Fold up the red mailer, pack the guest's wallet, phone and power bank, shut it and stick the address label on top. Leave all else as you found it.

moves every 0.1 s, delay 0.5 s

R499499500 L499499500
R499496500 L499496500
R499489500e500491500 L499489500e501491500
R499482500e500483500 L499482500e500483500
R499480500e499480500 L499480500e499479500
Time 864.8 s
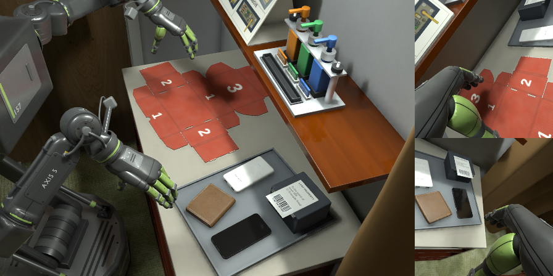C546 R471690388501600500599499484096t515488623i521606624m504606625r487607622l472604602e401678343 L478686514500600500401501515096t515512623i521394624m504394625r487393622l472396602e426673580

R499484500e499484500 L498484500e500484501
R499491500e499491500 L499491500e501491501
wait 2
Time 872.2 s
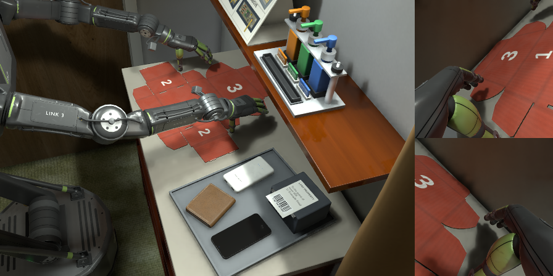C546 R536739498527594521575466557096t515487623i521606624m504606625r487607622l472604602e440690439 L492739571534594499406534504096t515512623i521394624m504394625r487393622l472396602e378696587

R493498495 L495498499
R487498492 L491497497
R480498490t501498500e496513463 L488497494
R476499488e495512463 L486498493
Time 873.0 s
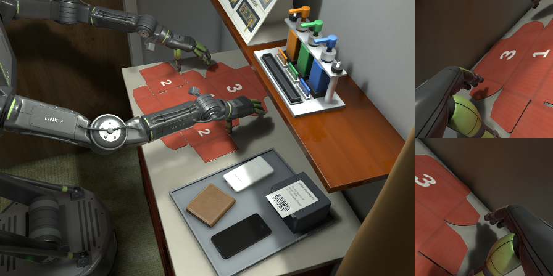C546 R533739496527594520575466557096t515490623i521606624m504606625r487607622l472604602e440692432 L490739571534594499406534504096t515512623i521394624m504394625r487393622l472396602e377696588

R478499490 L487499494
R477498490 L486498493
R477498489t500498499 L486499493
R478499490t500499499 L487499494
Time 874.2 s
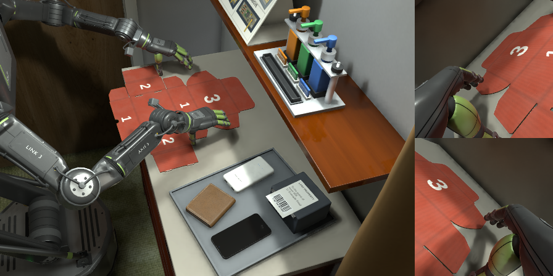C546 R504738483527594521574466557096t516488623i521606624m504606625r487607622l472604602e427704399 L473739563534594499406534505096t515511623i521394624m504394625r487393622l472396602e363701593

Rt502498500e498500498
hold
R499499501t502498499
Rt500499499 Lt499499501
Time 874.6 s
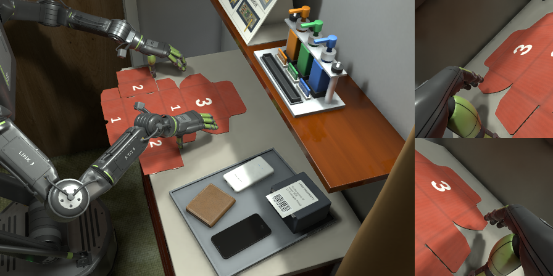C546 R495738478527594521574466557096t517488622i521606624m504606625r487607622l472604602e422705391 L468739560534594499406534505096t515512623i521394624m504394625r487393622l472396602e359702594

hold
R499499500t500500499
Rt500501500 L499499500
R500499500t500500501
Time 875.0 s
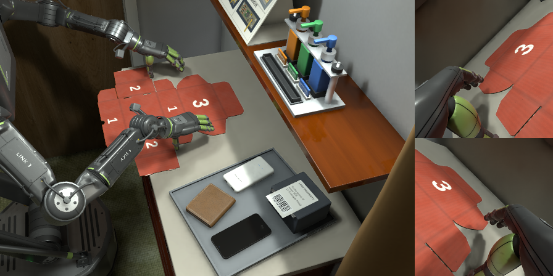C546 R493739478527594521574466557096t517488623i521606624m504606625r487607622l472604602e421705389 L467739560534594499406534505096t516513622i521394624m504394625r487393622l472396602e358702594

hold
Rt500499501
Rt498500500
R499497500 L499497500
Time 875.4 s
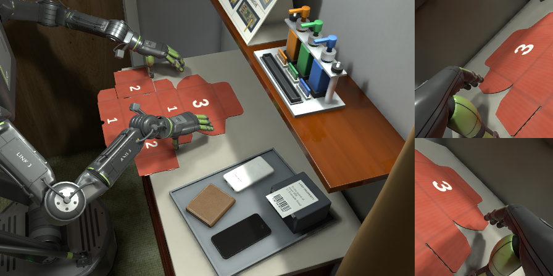C546 R492739478527594521574466557096t517488622i521606624m504606625r487607622l472604602e421705389 L467739560534594499406534505096t515512623i521394624m504394625r487393622l472396602e358702594

R499490500e500492500 L499491500e501490501
R499482500e500483500 L499482500e501481501
R500475499e501477500 L500475500e501476501
R499474499e501477500 L499473499e501477501
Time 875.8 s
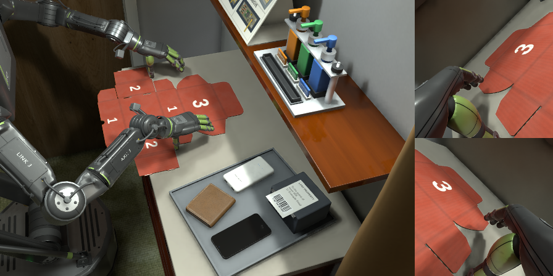C546 R493739478527594521575466557096t517488623i521606624m504606625r487607622l472604602e421705389 L467739560534594499406534505096t515512623i521394624m504394625r487393622l472396602e358702594

R499475500e501478500 L499475499e501478500
R499477500e501479500 L499477500e501479500
R499481500e500481501 L499481500e500481499
R499489500e499485501 L499489500e500485498
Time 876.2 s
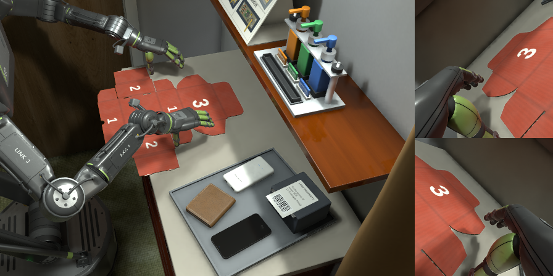C546 R493733478527594521574466557096t515488623i521606624m504606625r487607622l472604602e421702389 L466734560534594499406534505096t515512623i521394624m504394625r487393622l472396602e358698595

hold
hold
hold
hold
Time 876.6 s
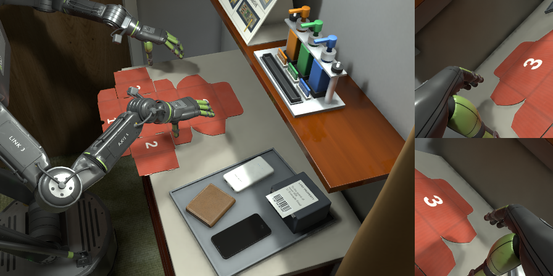C546 R493724478527594521574466557096t515488623i521606624m504606625r487607622l472604602e421692389 L467724560534594499406534505096t515512623i521394624m504394625r487393622l472396602e358688595

hold
R483503511499505503500t500516501i500489501m500488500r500488500l500491504 L496502509500505500500
R466509522497509507500 L493507519499509499500
R459511527496509509500t500514501i500487501m500488500r500489500l500493504 L491509525499510499500
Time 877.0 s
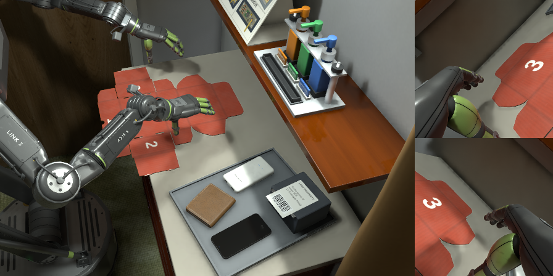C546 R493722478527594521575466557096t515488623i521606624m504606625r487607622l472604602e421688389 L467722560534594499406534505096t515512623i521394624m504394625r487393622l472396602e358684594

R461510527495509509500t500510500i500489500m500488500r500489500l501494503 L491509524499511499500
R464509524495509508500t500506500i500490500m500490500r500490500l501491503 L493507521500510499500
R467509521496508507500i500497500m500495500r500495500 L494507518500509499500
R470508518497507506500t500501500r500497500 L494506517500508500500
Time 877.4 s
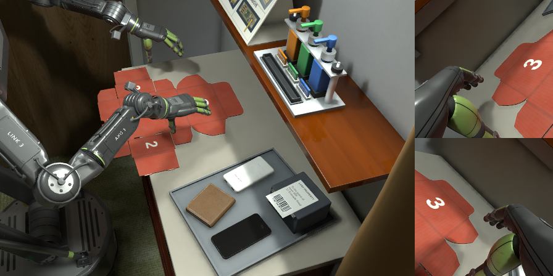C546 R488723481524595518578469554089t515496624i521599626m504600625r488601622l472600605e420690391 L466723562534594497406534509096t515512623i521394624m504394625r487393622l472396602e357683596

R473507517497506506500t500505500i500499500m500499500e499509524 L494504516500506500500
R475507515497506506500t500501500m500498500r500498500 L495504514500506499500
R475507516497506505500t500505500i500498500 L495505514500507499500
R470510521497506505500t500498500i500499500 L494507517499509499500
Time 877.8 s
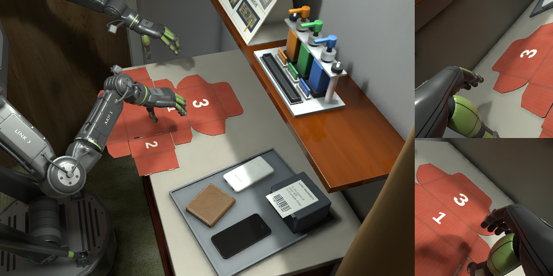C546 R471728492514599509588483544063t515508624i521586626m504586625r488587622l473590609e418699403 L462727572534593491409535523096t515512623i521394624m504394625r487393622l472396602e354674602

R466514526497505505500 L492508520499510499500
R467516530499503503500 L492508521500511499500
R473514528500501501500 L493506518500510499500
R485508515 L496503509
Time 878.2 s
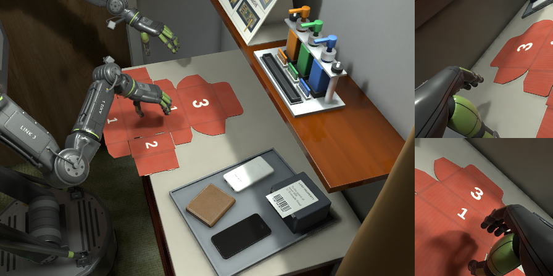C546 R461732498507600504593492537059t515511624i521585626m504585625r488585622l473587609e417704414 L461730579534593488412536531096t515512623i521394624m504394625r487393622l472396602e353669604

L499500502
hold
hold
hold
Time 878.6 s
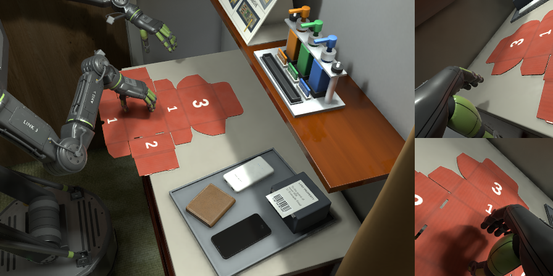C546 R445739511501600501595499530060t515510624i521585626m504585625r488585622l473587609e412709427 L457734589533593482419538544096t515512623i521394624m504394625r487393622l472396602e352677601

hold
R500499499
hold
hold
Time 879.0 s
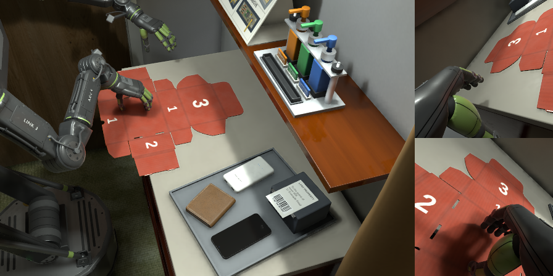C546 R443740513500600501595499530060t515510624i521585626m504585625r488585622l473587609e410710431 L457734590532593481420538546096t515512623i521394624m504394625r487393622l472396602e353679600

hold
Lt502499500i500499500
Lt522489502i501491496m500495499r500499500
Lt551457495i503480490m500483497r499490497l499497498
Lt559428477i505465476m500470490r497479491l496495496
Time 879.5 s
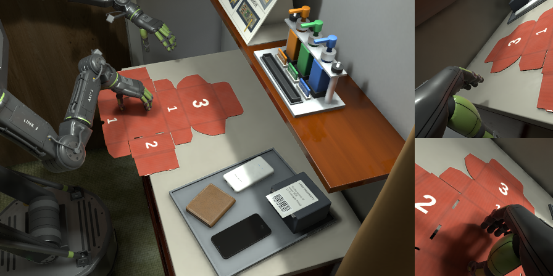C546 R444740513500600501595499530060t515510624i521585626m504585625r488585622l473587609e410710431 L457735590532593481420538546096t515512623i521394624m504394625r487393622l472396602e353679600

Lt534409458i505468474m500462481r496475486l491488490
Lt495421456i503481483m500475486r496474481l489482483
Lm500486489
Li501497496m500493493r499489490l495491490
Lt490493496i500499498r499495495
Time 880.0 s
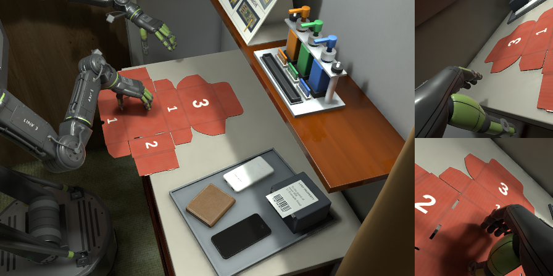C546 R444740513500600501595499530060t515510624i521585626m504585625r488585622l473587609e410710431 L457735590532593481420538546093t551491624i523383619m504383624r487388620l472395602e353679600

R500500499 L499502498t494497499l499498497
R499504499e502498500 L501513495500501500500i500499499
R499507499 L503524493i500499499
R499508498499500501500 L503528491501502500500
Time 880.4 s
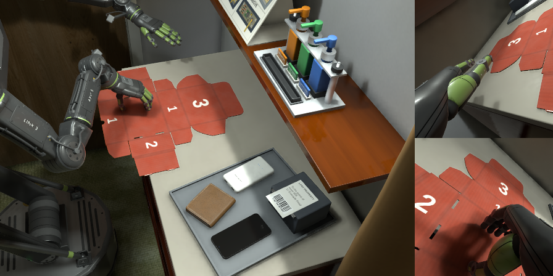C546 R444740513500600501595499530060t515510624i521585626m504585625r488585622l473587609e410710431 L457734590532593481420538546032t563401577i526358599m504351607r483358601l461380589e353679600

R499508497500500499500 L503526492t500499499i500498497
R497504498502500494500 L502520494i500499498
R496504497503500489500 L501515494500501500500i500498497
R496504497503500487500 L502513494i500499499e509505493
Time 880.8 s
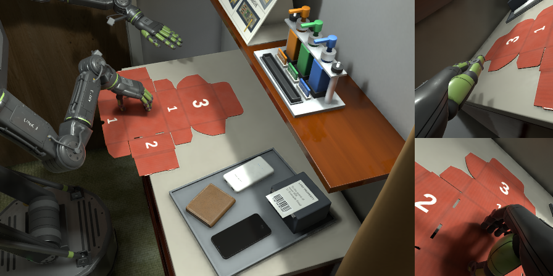C546 R443742513500600501595499530060t515510624i521585626m504585625r488585622l473587609e410710431 L457739589532593480420538547029t555397575i526359601m504347602r482355597l460379588e353680599

R496504497503500487500 L502513495t501500500i500499499
R496505497504500487500 L502513496501501499500
R497505498504500488500 L504512489i500499498
Rm500502500 L511506475500503500500t497499500i501498497
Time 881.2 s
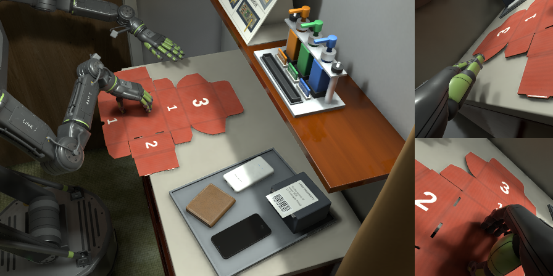C546 R444743513504600502595495530060t515509624i521584626m504584625r488585622l473587609e409710429 L459749587532593481421537548028t556396575i526359600m504347602r482355597l460379588e358687593

R500505498500500498500 L517501462500505500500t497499500
Rm500502501 L520499456500505500500t500500499
Ri500501499 L519499455500505500500t501500500i500499499e519500487
Rt501501500 L518498456500505500500
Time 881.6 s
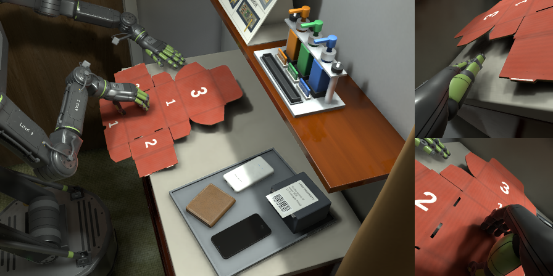C546 R443743513526596508592473529060t515509624i521584626m504584625r488585622l473587609e405712426 L460756584532593480422538550029t557397574i526359600m504347602r482355597l460379588e362690589

L517495462500505500500
R500505499499500502500 L512489477500505500500
R501505499498500505500i500499501m501502501 L508484491501505500500
R502505499497500509500 L504486498503506499500
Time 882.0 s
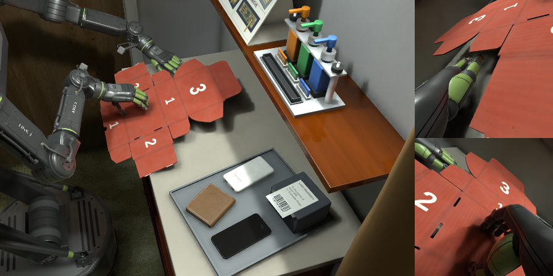C546 R442743513529595509591469529060t515509624i521584626m504584625r488585622l473587609e404713425 L466757571531593478425538554029t554396574i527357597m504347602r482355597l460379588e368692584

R503505499496500512500 L502489499504506499500
R502505499495500514500e510495508 L501489498505507499500
R502506499495500515500m501503501 L499488496506507498500t501500500
R501508498496500514500 L495487494505507498500
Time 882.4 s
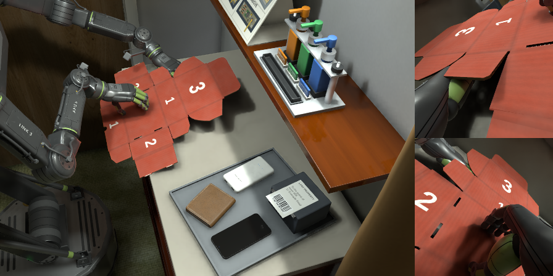C546 R443743513527596509591472529061t515509624i521585625m504584625r488585622l473587609e404713425 L473754555528593476430538560029t556396574i527356597m504347602r482355597l460379588e376691579

R500508498496499511500i501501500 L491485492505506499500t502500499
R499508498497499507500m501504502 L484482491506503499500t498499499
L478481489506501498500t498499498
Rm500504502 L472486489506500498500t501500498e476485526
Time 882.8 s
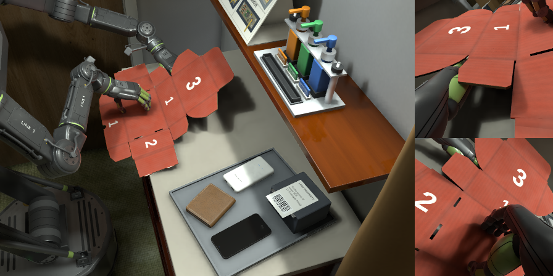C546 R443742513512599504595487530059t515510624i521584625m504583625r488585622l473587609e407711428 L474751556528594479437534569030t555396575i527357597m504347602r482355597l460379588e378689580

R497504498 L469492488506500498500t505501498e477484523
Rt499499500 L470498488505500498500t504501499e481488517
L476501490504500498500
Ri499500500m500504501 L486502494503500499500t503501500
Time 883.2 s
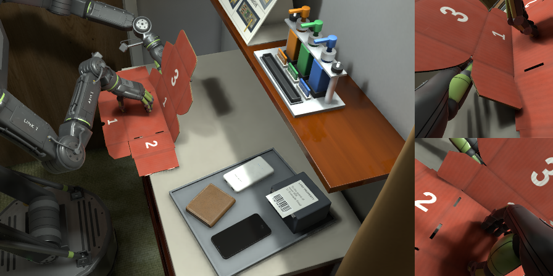C546 R444743513502600501595498530060t515510624i521584625m505584625r488585622l473587609e410710430 L469745553529595485442530576029t552395575i527356597m504347602r482355597l460379588e374685586

Rm500505501 L493503495
Rm500506501 Lt509503500
Lt510503500
L502503498500501500500t511503500
